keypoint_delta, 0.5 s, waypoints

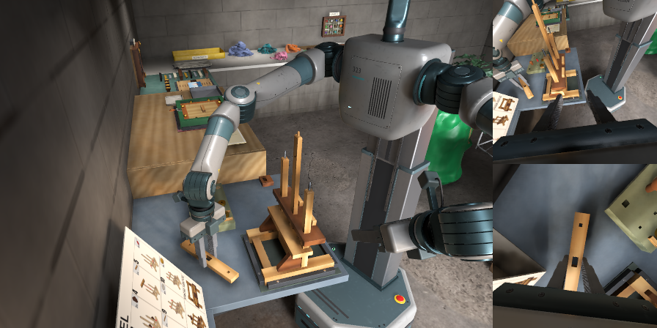R -134 729 699, 0 100 0, 66 0 75, 31. L 258 492 537, -19 66 73, 97 0 26, 60. Base. Camera 759, -1 50 86, 100 3 0

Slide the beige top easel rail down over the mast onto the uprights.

R552305510502500514500499487 L500500501500499499500499499 B500500500
